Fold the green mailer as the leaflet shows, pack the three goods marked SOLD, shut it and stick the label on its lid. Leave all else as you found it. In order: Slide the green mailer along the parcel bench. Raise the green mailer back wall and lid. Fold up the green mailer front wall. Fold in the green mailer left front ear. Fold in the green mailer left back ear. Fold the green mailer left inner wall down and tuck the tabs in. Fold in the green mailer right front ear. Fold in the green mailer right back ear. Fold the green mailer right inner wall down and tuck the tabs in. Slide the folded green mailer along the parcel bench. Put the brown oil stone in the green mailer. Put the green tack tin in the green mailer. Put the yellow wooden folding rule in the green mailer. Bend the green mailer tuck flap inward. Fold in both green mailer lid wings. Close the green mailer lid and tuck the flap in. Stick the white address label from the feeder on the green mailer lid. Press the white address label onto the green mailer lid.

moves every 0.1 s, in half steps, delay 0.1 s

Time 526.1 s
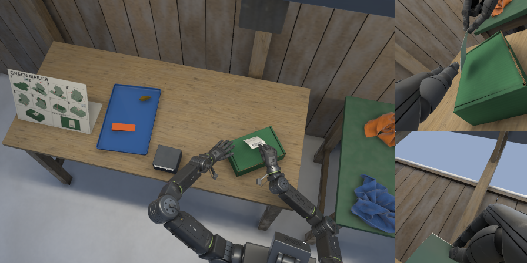C564 R561901425465546581501413550000t513533604i514542605m505538554r491535549l482535544e637931330 L516914415514598515434521428024t546413562i523380581m503372586r485379581l467397571e466840329

hold
hold
hold
L510498493
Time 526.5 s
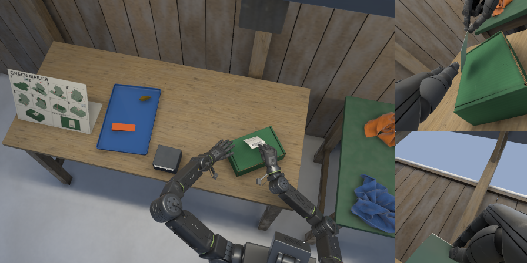C564 R561901425465546581501413550000t513533604i514542605m505538554r491535549l482535544e637931330 L516914416514598515434521428024t546413562i523380581m503372586r485379581l467397571e468838329

hold
R506508501502498496500 L516504498501504502500
R509528508505488489500e485470526 L534516512501512502500
R512550509507484485500e497470522 L552528527501520502500
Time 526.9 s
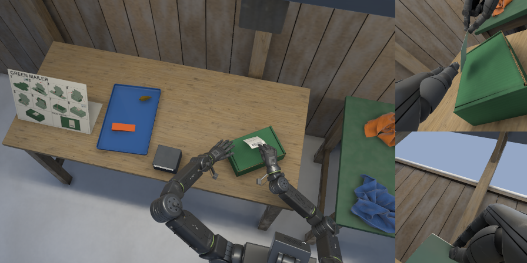C564 R561901425465546581501413550000t513533604i514542605m505538554r491535549l482535544e637931331 L516914416514598515434521428024t546413562i523380581m503372586r485379581l467397571e468838329

R516566501506486488500 L564538537500526500500
R515572487 L568542539500528500500
R513572478500496497500 L568542539502528499500
R511564475 L572542537502524499500
